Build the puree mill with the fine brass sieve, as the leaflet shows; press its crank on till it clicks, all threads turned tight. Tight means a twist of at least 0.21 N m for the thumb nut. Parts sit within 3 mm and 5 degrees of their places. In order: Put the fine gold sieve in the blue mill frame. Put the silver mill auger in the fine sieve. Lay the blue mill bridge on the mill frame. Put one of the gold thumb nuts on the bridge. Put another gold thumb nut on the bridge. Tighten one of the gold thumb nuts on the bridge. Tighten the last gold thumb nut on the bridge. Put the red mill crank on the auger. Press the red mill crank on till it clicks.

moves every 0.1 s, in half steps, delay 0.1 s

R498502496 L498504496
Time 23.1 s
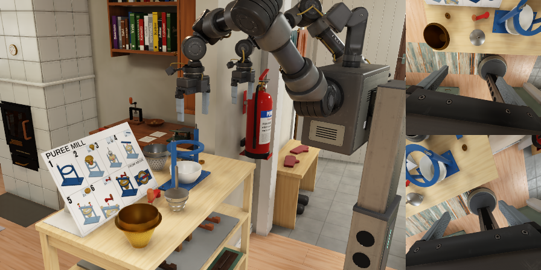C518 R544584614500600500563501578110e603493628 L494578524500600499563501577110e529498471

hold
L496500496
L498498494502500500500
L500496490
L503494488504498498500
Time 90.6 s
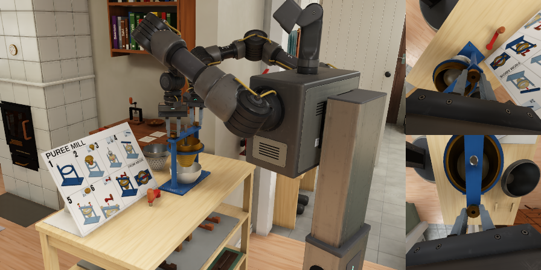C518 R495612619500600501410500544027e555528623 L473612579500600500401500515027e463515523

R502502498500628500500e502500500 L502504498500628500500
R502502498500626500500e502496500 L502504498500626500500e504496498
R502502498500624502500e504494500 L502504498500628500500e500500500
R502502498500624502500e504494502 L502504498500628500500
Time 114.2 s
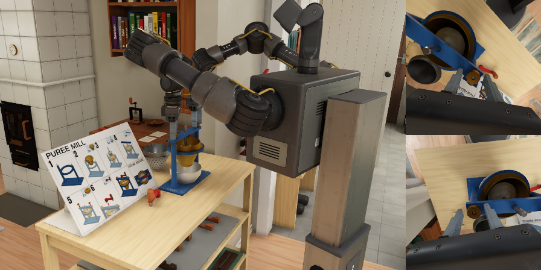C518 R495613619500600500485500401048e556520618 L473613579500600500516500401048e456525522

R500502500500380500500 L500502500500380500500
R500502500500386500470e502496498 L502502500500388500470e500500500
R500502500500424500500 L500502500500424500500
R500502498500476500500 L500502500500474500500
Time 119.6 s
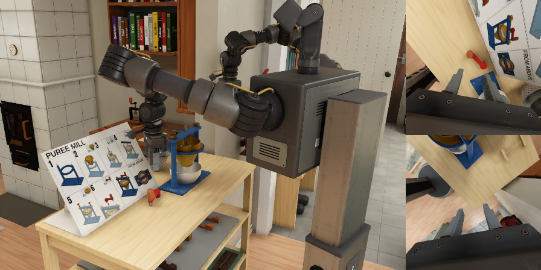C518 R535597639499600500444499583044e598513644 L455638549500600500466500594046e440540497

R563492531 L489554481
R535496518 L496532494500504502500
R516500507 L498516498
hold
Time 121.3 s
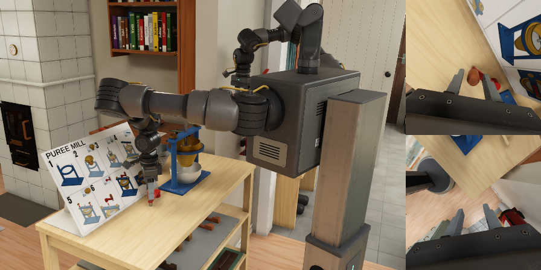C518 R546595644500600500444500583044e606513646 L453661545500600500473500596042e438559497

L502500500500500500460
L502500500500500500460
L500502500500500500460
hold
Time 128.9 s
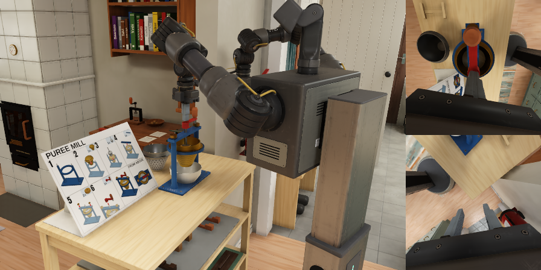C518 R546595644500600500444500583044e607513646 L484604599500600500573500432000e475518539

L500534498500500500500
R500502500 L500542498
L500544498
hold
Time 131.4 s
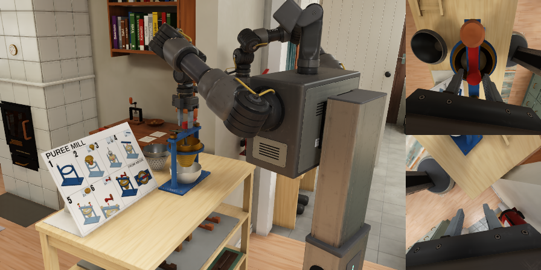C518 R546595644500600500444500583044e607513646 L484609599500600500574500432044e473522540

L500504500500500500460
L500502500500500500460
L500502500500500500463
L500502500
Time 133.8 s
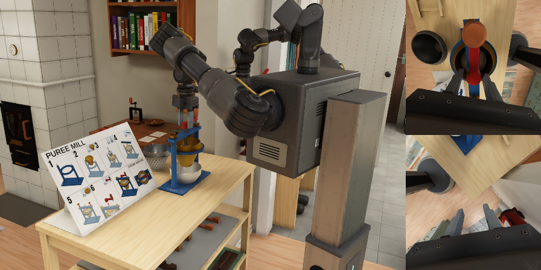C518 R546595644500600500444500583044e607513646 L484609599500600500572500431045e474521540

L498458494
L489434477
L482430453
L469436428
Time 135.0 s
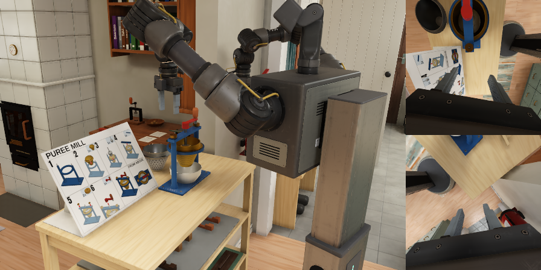C518 R546595644500600500444500583044e607513646 L469583564500600500572500431070e461503502

hold
hold
hold
hold
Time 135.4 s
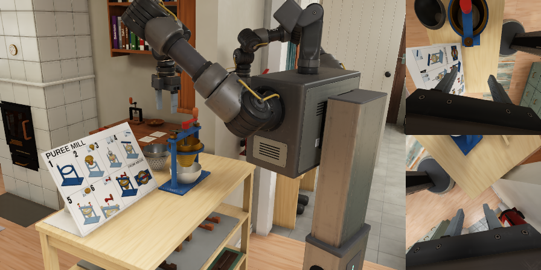C518 R546595644500600500444500583044e607513646 L468583563500600500572500431070e461502501

hold
hold
hold
hold
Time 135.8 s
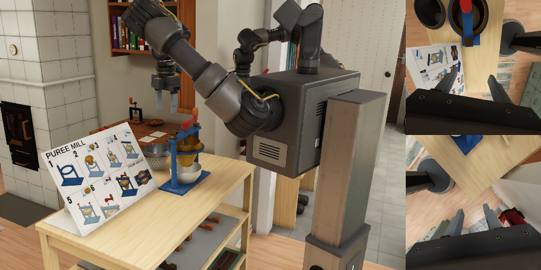C518 R546595644500600500444500583044e607513646 L468583562500600500572500431070e461502501

hold
hold
L500502498
hold
hold
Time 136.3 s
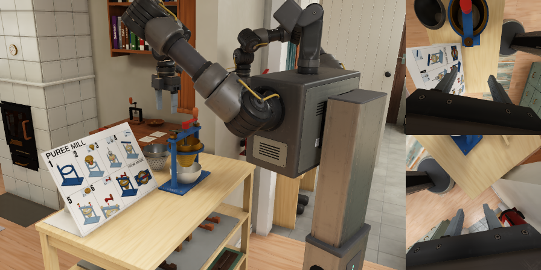C518 R546595644500600500444500583044e607513646 L468583562500600500572500431070e461502501

hold
hold
hold
hold
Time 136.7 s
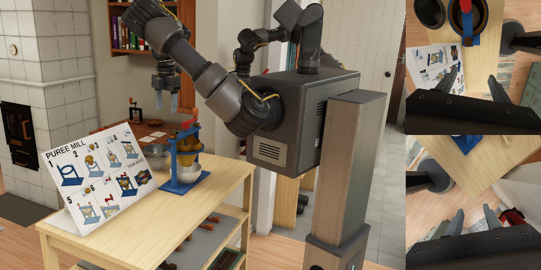C518 R546595644500600500444500583044e607513646 L468583562500600500572500431070e461502501

done
